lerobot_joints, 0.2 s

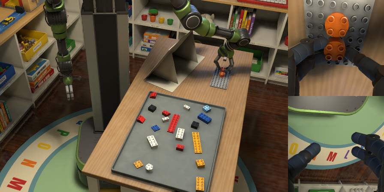R joints -11 -29 29 0 -18 0, -79 -252 578, 38 8 -92, 90 19 39, 45, tips 0 -32 145, 12 30 147, -12 30 147. L joints 99 28 43 -20 -105 -31, -25 674 816, 1 1 -100, -38 -92 -1, 22, tips 0 20 145, 12 -20 146, -12 -19 146. Torso joints 753. Base. Camera 1566 118 1989, -76 4 -65, 5 100 1
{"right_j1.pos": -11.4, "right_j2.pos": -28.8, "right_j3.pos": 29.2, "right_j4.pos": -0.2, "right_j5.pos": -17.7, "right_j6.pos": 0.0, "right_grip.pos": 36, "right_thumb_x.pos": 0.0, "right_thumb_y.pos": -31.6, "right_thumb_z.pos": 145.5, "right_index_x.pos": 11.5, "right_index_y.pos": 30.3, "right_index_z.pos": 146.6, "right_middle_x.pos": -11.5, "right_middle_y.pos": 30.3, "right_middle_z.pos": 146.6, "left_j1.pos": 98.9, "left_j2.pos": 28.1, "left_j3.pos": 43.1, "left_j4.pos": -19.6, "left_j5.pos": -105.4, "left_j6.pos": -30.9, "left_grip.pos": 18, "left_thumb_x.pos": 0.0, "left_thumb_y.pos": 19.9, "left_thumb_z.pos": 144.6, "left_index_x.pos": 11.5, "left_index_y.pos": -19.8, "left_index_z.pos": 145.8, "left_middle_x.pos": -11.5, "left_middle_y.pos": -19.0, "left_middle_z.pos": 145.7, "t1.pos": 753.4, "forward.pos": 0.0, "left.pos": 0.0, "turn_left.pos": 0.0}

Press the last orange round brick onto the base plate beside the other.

{"right_j1.pos": -11.5, "right_j2.pos": -28.8, "right_j3.pos": 29.2, "right_j4.pos": -0.2, "right_j5.pos": -17.7, "right_j6.pos": 0.0, "right_grip.pos": 36, "right_thumb_x.pos": 0.0, "right_thumb_y.pos": -32.5, "right_thumb_z.pos": 145.2, "right_index_x.pos": 11.5, "right_index_y.pos": 30.7, "right_index_z.pos": 146.7, "right_middle_x.pos": -11.5, "right_middle_y.pos": 30.7, "right_middle_z.pos": 146.7, "left_j1.pos": 98.7, "left_j2.pos": 28.2, "left_j3.pos": 42.5, "left_j4.pos": -19.4, "left_j5.pos": -104.9, "left_j6.pos": -30.5, "left_grip.pos": 6, "left_thumb_x.pos": 0.0, "left_thumb_y.pos": 3.4, "left_thumb_z.pos": 138.4, "left_index_x.pos": 11.5, "left_index_y.pos": -3.0, "left_index_z.pos": 138.9, "left_middle_x.pos": -11.5, "left_middle_y.pos": -5.0, "left_middle_z.pos": 140.7, "t1.pos": 753.4, "forward.pos": 0.0, "left.pos": 0.0, "turn_left.pos": 0.0}
